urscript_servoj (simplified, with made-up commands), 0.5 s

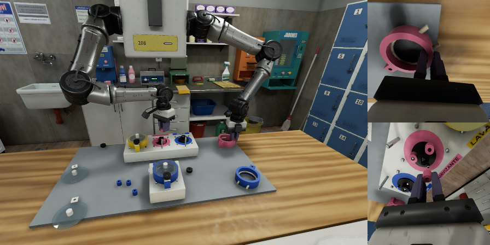R joints 49 15 -104 114 44 -86 -29, 250 16 128, 0 0 -100, -72 -70 0, 15. L joints 43 69 -105 109 42 -45 54, 260 390 47, 0 0 -100, 16 99 0, 12. Torso joints 575. Base. Camera 1000 -37 504, -89 18 -42, 19 98 2
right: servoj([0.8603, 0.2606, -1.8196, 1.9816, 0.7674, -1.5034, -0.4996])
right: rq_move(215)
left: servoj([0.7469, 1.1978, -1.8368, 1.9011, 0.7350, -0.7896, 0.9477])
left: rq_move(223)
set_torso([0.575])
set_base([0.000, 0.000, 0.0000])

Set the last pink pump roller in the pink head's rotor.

right: servoj([0.8428, 0.2564, -1.8344, 1.9497, 0.7439, -1.4695, -0.5192])
right: rq_move(255)
left: rq_move(255)
